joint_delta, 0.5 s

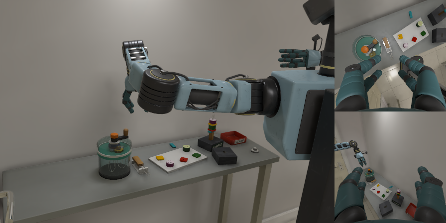R joints 36 42 -11 136 87 -54 86, 420 -48 477, 40 91 -7, 92 -40 2, 112, tips 19 -66 131, 19 66 131, -19 66 131, -19 -66 131. L joints 74 114 -63 106 -73 86 -97, 344 528 294, 25 -11 -96, -5 -99 10, 37, tips 19 27 131, 19 -27 131, -19 -27 131, -19 27 131. Torso joints 777. Base. Camera -729 581 648, 94 -14 -33, -13 -99 5

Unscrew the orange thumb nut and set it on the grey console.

R496500501501500501498500 L519473508529319572328501t500500500i500500500m500500500r500500500 T502
